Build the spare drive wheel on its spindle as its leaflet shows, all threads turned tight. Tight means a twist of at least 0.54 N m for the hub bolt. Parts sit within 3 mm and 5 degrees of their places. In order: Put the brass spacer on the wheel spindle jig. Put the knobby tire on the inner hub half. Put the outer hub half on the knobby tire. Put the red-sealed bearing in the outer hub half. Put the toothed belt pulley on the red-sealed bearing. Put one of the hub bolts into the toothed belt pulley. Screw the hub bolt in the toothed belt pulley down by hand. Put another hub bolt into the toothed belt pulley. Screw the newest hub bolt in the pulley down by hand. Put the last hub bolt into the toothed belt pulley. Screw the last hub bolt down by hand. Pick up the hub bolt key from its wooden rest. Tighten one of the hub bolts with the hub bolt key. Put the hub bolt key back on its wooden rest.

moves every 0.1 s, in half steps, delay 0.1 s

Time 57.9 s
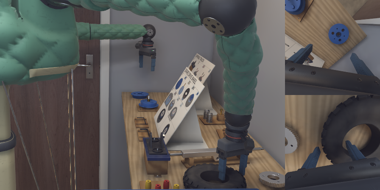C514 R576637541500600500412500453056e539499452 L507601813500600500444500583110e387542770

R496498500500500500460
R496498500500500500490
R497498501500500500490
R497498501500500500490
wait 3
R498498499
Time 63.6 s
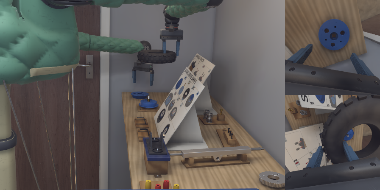C514 R535573745501600500401501486056e555492621 L502625822500600500415500553110e387551766

R496596524501504503500e458580554
R500596511501504503500e463574543
R501602498e467582529
R502598495501502503500e467578529
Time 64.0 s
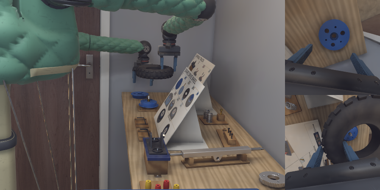C514 R534596750501600500401501489056e550505627 L502625822500600500415500553110e387551766

R501594494501504503500e465574530
R501576492e468568523
R503550493499502502500e471552520
R503524493e476534520
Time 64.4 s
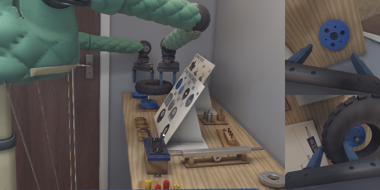C514 R534614750502600500400502492056e546516629 L502625822500600500415500553110e387551766

Re480522515
hold
R498494495500500504500
hold
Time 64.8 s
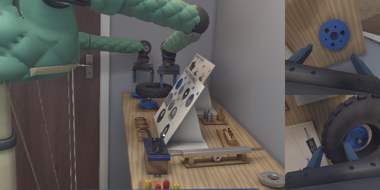C514 R534615749501600500400501492056e546516629 L502625822500600500415500553110e387551766

R496494498
R486496511
R473504525
R469512530e447526555
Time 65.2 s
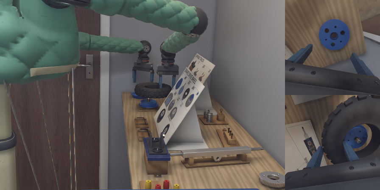C514 R531617752501600500400501492056e543518632 L502625822500600500415500553110e387551766

R470520528
R485528515
R494536499
R501528494
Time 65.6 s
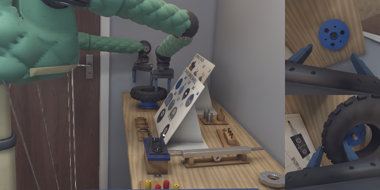C514 R528625757501600500400501492056e537523637 L502625822500600500415500553110e388551766

R500516496
R497510497
R497508497
R497508497
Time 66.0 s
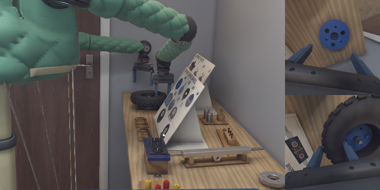C514 R528629757501600500400501492056e536526637 L502625822500600500415500553110e387551766

R497508497
R497510497
R499510497
R500504496
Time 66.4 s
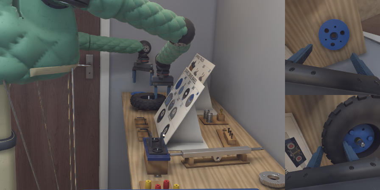C514 R527633757501600500400500492056e534529638 L502625822500600500415500553110e387551766

R500496496
hold
hold
R499500497501500498510
hold
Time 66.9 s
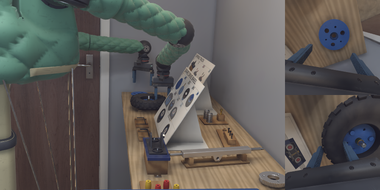C514 R528633757500600500400500492056e534529638 L502625822500600500415500553110e388551766

hold
R500496496
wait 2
L499514497
L500534496
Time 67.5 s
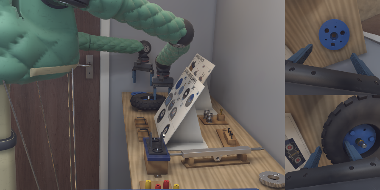C514 R528633757501600500400501492066e534529638 L502625822500600500415500553110e388551766

L500544496
L502546496
L497540492
L493530486
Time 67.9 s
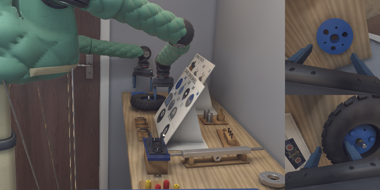C514 R528633757501600500400501492066e534529638 L502636822500600499415500553110e391555763

L487516481
L483502475
L484494473
L485494474
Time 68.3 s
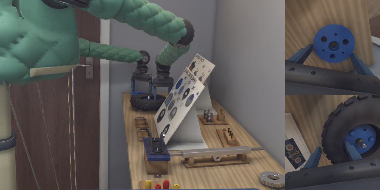C514 R528633757501600500400501492066e534529638 L499640818500600500415500553110e386557763

L490494483
L496496494
hold
hold
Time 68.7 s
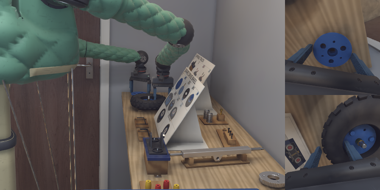C514 R528633757501600500400501492066e534529638 L498639815500600500415500553110e384557763

hold
L499494497500500500460
L499494497500500500460
L499496497500500500460
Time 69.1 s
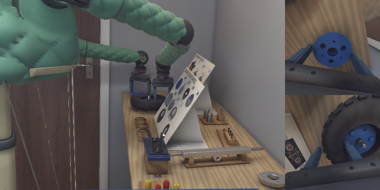C514 R528633757501600500400501492066e534529638 L498639815500600500415500553107e384557763

L500496496502500501490
L500496496503500499490
L499496497501500498490
hold
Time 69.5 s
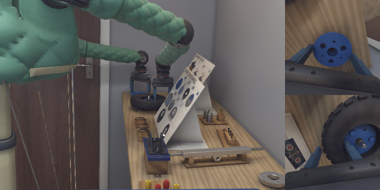C514 R528633757501600500400501492066e534529638 L498639815500600500415500553107e383557763

hold
hold
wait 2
R499472497e485494519 L499474497
R499446497e495476515 L499450497
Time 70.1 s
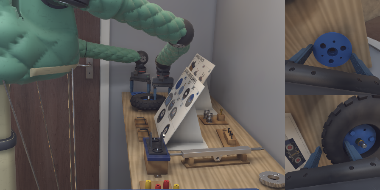C514 R528633756501600500400501492066e535527638 L498639815500600500415500553107e383557763

R501418494 L499424497
R503402488500500500474 L501408494e513472515
R511392481500502500500 L506402483e515470515
R515394472500506500500 L514412464e518482508
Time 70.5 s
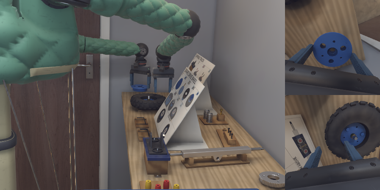C514 R528615755501600500400501493060e543515633 L498623815501600501415500553107e380550767

R518394469499506502500 L525442439499498502500e527498499
R519398467499506502500 L535472417e535512491
R526400461500506500500 L539490408500500500500e537522486
R529404456500506500500 L537494407e538524484
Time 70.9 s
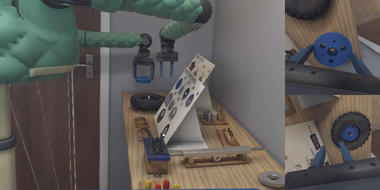C514 R533593749501600500400501497040e552501624 L505613800500600500415500553107e382551767

R533412447499506502500 L537496407e540524483
R536418439499508502500 L539496408e546524481
R544430430497508501500 L536496411500498500500e546524481
R550440422499506502500 L534500414
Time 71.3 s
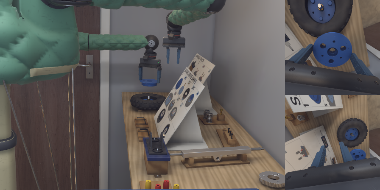C514 R541574737501600500400501502040e561491611 L513613781500600501415500552107e387555764

R554456414500506500500e533484436 L527510435
R554470413500506500500e529490434 L516514459
R558480410500506500500e529498430 L506510481
R558490410497506501500e524504427 L500502496
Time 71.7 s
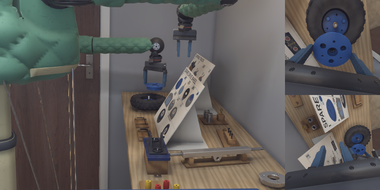C514 R553566719501600501400501507040e570486592 L518616769500600500414500552107e391558761

R560494406497506501500e523506425
R558498410500506500500e519506428
R560498411500506500500e516502430
R560508406499506502500e514516430
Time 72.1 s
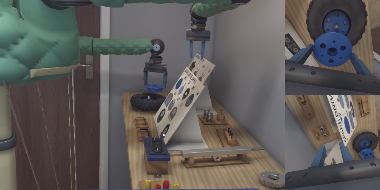C514 R567565700501600500401501512040e575485572 L518616769500600500414500552107e391559761

R557516412500506500500e511522432
R555528415500508500500e507522440 L499494497
R551546415500508500500e505530445
R550554424500506500500e503534455
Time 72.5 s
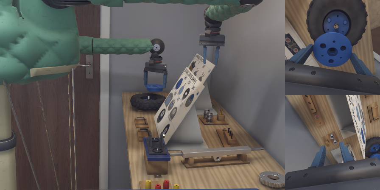C514 R579571681500600500401500517040e577488554 L518616769500600500414500552107e391558761

R544568430500506500500e501542468
R538576440500508500500e499546473
R531588446500508500500e499552488
R528588458500506500500e497546497
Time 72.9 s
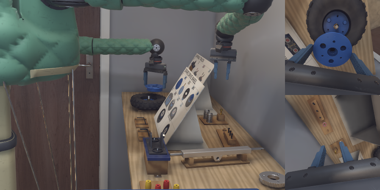C514 R589587667500600500402500522040e577495544 L518616769500600500414500552107e391558761

R522598461500506500500
R518594469500506500500
R515598472500504500500e494558519
R513592475501504498500e494552524
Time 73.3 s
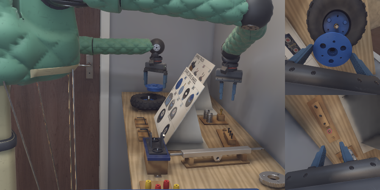C514 R594609660499600500404499526040e576506543 L518616769500600500414500552107e391559761

R507574484501504498500
R502554490501504498500
R500524496
hold
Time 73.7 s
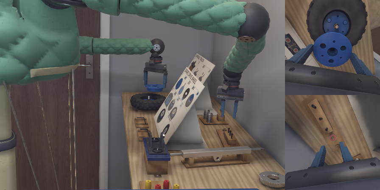C514 R596624657500600500404500529040e575512543 L518616769500600500414500552107e391559761

R498496499500500500500
hold
R499498497 L498496495
L490500483
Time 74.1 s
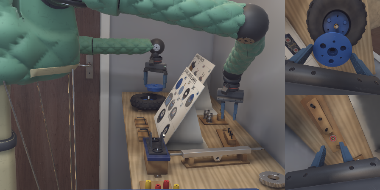C514 R596624657500600500404500529040e575513544 L518616769500600500414500552107e391559761

L482504468
L473506457
L471506452
L474508455
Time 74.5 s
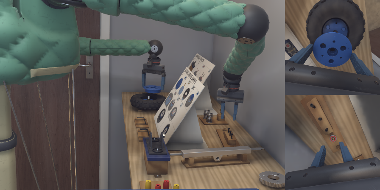C514 R596624657500600500404500529040e575512544 L514618761500600501414500552107e386561761

L479512460
L486518476
L494522489
L497512497
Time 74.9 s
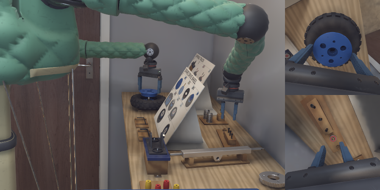C514 R596624657500600500404500529040e575513544 L510622755500600500414500552107e383563759

hold
L499496497
hold
hold
L498502499
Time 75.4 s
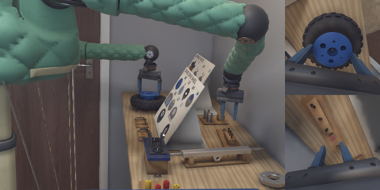C514 R596624657500600500404500529040e575513544 L510623755500600500414500552107e383564759

L498508499
L499510497
L499510497
L499510497
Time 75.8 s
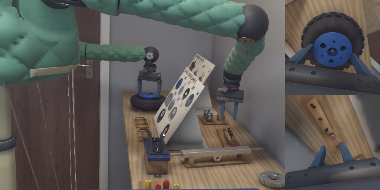C514 R596624657500600500404500529040e575513544 L510626755500600500414500552107e383565759

L498510499
hold
hold
hold
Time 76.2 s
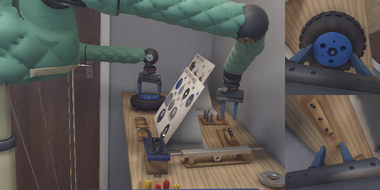C514 R596624657500600500404500529040e575513544 L510628755500600500414500552107e383565758

L499498497500500500510
L499496497
hold
hold
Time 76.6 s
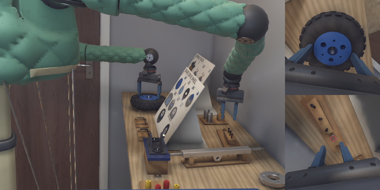C514 R596624657500600500404500529040e575513544 L510627755500600500414500552109e383565758

hold
R498512499
R496530498
R496542498
R498544499e493530530
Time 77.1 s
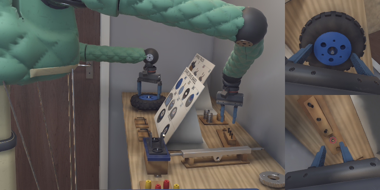C514 R596630657500600500404500529040e575516545 L510627755500600500414500552110e383565758

R496542500e493530534
R498534499e493528530
R496526498
R497522497
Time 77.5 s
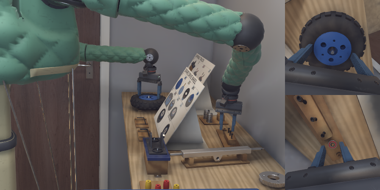C514 R595639657500600500404500529040e574520548 L510627755500600500414500552110e383565758

R499510497
hold
R498496499
R498498499500500500460
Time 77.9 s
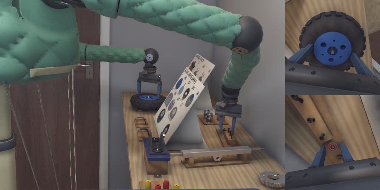C514 R595641657500600500404500529040e574521549 L510627755500600500414500552110e383565758

hold
hold
R499496497
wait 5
R500498496
hold
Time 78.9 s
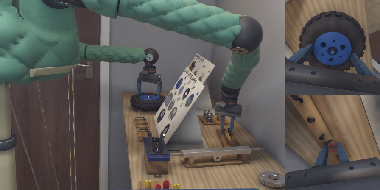C514 R595641657500600500404500529027e574521549 L510627755500600500414500552110e383565758

hold
R499496497
hold
R499484497 L499486497
R499462497 L498464499
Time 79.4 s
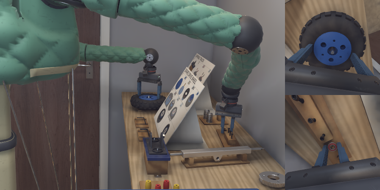C514 R596640657500600500404500529027e574521548 L510627755500600500414500552110e383565758

R499434497 L496446518e513478515
R497410497e509460495 L497440547
R496396498e509454495 L496444573
R494390504e507454494 L494456592
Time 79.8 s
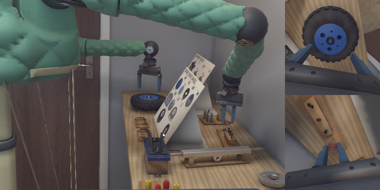C514 R596622657500600500404500529027e576511543 L510615764500600500415500552110e382558763

R490394509e506458505 L495466599
R484392517e506458511 L494470601
R479394521e505460518 L494468601
R478398525500502500500e504466521 L494468596
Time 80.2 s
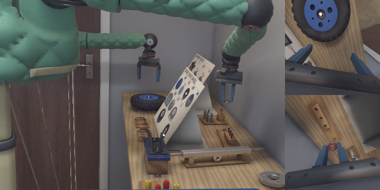C514 R592599661500600500404500529027e577500541 L509609787500600500415500552110e382552766

R473398527e503466528 L494466596
R469398530500502500500e503462532 L494468596
R464406536e503464543 L495472581
R458412545499502502500 L497478560e539486502
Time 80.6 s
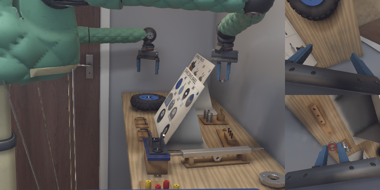C514 R586578668501600500405501531027e578490544 L508603807500600500415500552110e385547769

R453416551 L498482539
R449432556 L499492513
R441446563500502500500
R436456570 L500494496
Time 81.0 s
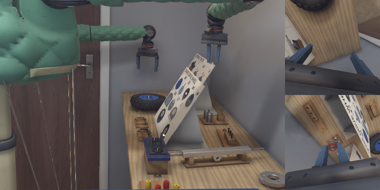C514 R575563681500600499405500532027e577483556 L508602812500600500415500552110e387545769

R431472576e490500596
R431486576e486504599
R428498577502502501500e483510602
R432508575e480518598
